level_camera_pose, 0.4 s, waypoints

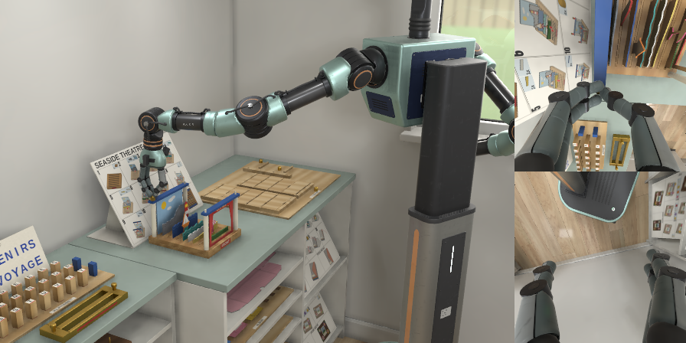R 685 890 2130, 0 100 0, -79 0 62, 126, tips 0 -75 146, 12 74 147, -12 74 147. L -325 703 1865, -5 100 3, 88 6 -48, 0, tips 0 8 145, 12 -3 144, -12 -5 145. Base. Camera 882, 0 32 95, 100 0 0
R671722782500600500421500562126t500500500i500500500m500500500 L419676716495600503588506452000t500500500i500500500m500500500 B500500500

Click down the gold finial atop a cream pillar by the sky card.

L419678716496600503588505452000t500495498i500500501m500502500
